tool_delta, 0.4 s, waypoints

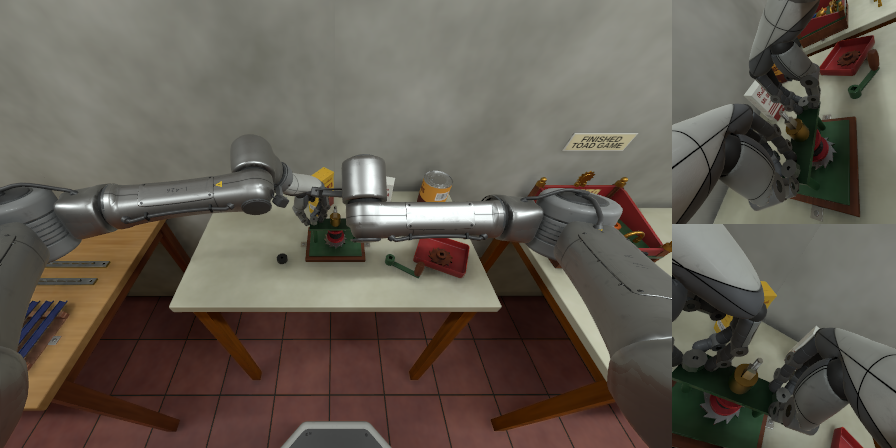R 51 474 475, 0 100 1, 18 -1 98, 13, tips 16 33 134, 28 58 135, 6 67 137, -11 46 60. L -59 475 477, 0 100 0, -80 0 -60, 13, tips 16 -34 134, 27 -67 136, 5 -58 133, -11 -46 60. Base. Head 0 46. Camera 1342, 0 72 69, 100 0 0

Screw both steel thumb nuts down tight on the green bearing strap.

R498500496500500500523t498490500i499521499m502511498r500497507 L505500499499500501520t499508500i499493500m501480502r500503507 B500500500
